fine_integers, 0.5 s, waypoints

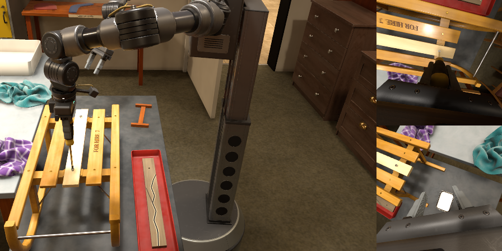R 560 -62 1027, 40 41 -82, 72 -70 0, 62. L 500 528 1080, 0 0 -100, -13 99 0, 29. Base. Camera 177 1481 1744, -4 -84 -54, -100 0 8
56020,-6167,102663,-25701,-10825,-8118,6229,50016,52797,107996,-2029,31318,8,2876,0,0,0

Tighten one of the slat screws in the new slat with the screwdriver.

56078,-6131,102637,-25704,-10825,-8110,6229,50041,52789,107682,13801,28183,61,23,1,0,1
